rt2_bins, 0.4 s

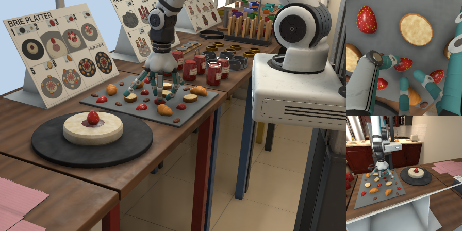R 451 -201 898, -1 0 -100, -69 72 1, 35, tips 0 -25 147, 112 -36 130, 15 21 147, -15 20 147, -109 -35 132. Camera 211 1123 1413, 13 -91 -40, -99 -16 4

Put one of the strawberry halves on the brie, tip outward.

0 128 128 116 128 128 128 199 128 128 128 128 128 128 128 128 128 128 128 128 128 128 128
